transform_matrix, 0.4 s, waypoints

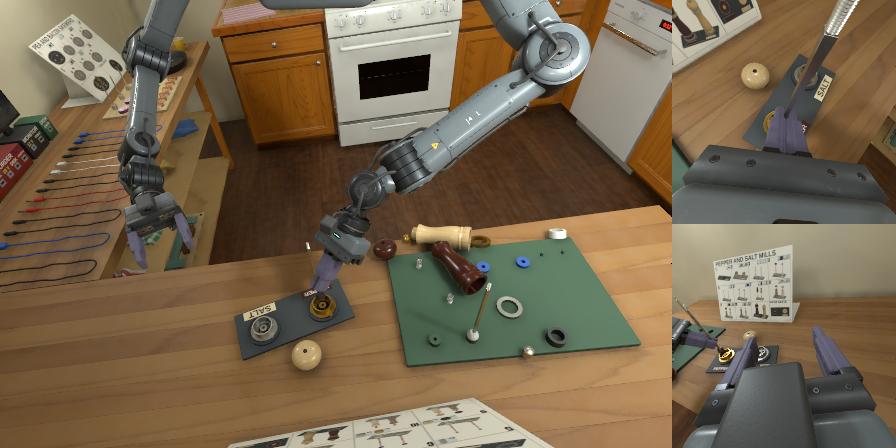R 580 -171 186, 70 69 -18, 70 -71 0, 78. L 523 111 87, 61 -36 -70, -51 -86 0, 4. Base. Camera 898 328 686, -64 -28 -71, -29 95 -11
right matrix: 0.125 0.702 0.701 0.580 0.124 -0.712 0.691 -0.171 0.984 0.000 -0.176 0.186; gripper: 0.078
left matrix: 0.604 -0.512 0.610 0.523 -0.360 -0.859 -0.364 0.111 0.711 0.000 -0.704 0.087; gripper: 0.004
base: 0.000 0.000 0.000

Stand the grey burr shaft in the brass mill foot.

right matrix: 0.124 0.703 0.701 0.580 0.126 -0.711 0.692 -0.171 0.984 0.003 -0.176 0.187
left matrix: 0.604 -0.512 0.611 0.526 -0.360 -0.859 -0.364 0.114 0.711 -0.001 -0.703 0.076; gripper: 0.000
